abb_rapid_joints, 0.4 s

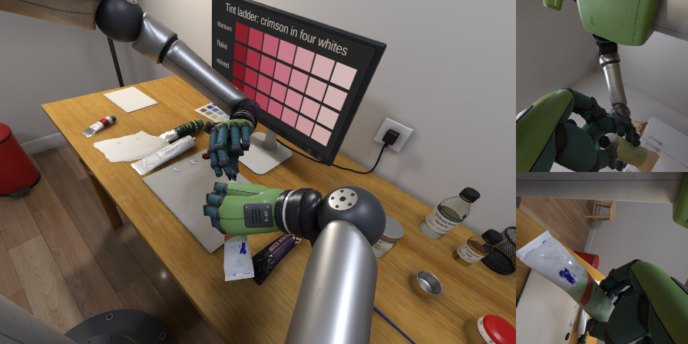R joints 41 29 -48 90 105 -87 -142, 452 -16 167, 18 75 -64, -98 20 -4, 29, tips 15 25 125, 22 69 125, 4 69 125, -12 67 121, -28 66 109. L joints 70 29 -106 61 4 93 33, 461 44 200, -27 -87 -42, 57 21 -79, 26, tips 15 -26 124, 24 -67 125, 6 -67 125, -10 -41 65, -21 -40 59. Camera 324 -261 520, 41 61 -68, 89 -44 13
T_ROB_R: MoveAbsJ [41.3,28.7,-48.3,90.2,104.7,-87.2,-141.6], vmax, fine, tool0;
T_ROB_R: g_MoveTo 29.2;
T_ROB_R: Set_thumb [15.3,25.2,124.8];
T_ROB_R: Set_index [21.6,69.4,124.9];
T_ROB_R: Set_middle [4.3,69.4,125.3];
T_ROB_R: Set_ring [-12.5,67.1,121.4];
T_ROB_R: Set_little [-27.7,66.0,109.3];
T_ROB_L: MoveAbsJ [70.0,28.9,-106.3,61.2,3.7,92.8,32.7], vmax, fine, tool0;
T_ROB_L: g_MoveTo 26.0;
T_ROB_L: Set_thumb [15.4,-25.9,124.3];
T_ROB_L: Set_index [23.8,-67.2,125.1];
T_ROB_L: Set_middle [5.8,-66.8,124.9];
T_ROB_L: Set_ring [-9.8,-40.6,65.5];
T_ROB_L: Set_little [-21.3,-39.8,58.9];

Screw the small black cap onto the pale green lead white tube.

T_ROB_R: MoveAbsJ [41.4,28.7,-48.3,90.2,104.7,-87.2,-141.5], vmax, fine, tool0;
T_ROB_R: g_MoveTo 14.7;
T_ROB_R: Set_thumb [13.3,43.2,119.8];
T_ROB_R: Set_index [21.0,59.0,122.1];
T_ROB_R: Set_middle [4.5,64.3,123.7];
T_ROB_R: Set_ring [-12.0,64.1,120.8];
T_ROB_R: Set_little [-27.6,65.8,109.2];
T_ROB_L: MoveAbsJ [69.5,43.1,-111.0,84.5,25.5,59.6,58.9], vmax, fine, tool0;
T_ROB_L: Set_thumb [15.7,-25.5,124.3];
T_ROB_L: Set_index [23.8,-67.3,125.1];
T_ROB_L: Set_middle [5.8,-66.8,124.8];
T_ROB_L: Set_little [-21.5,-38.8,59.7];
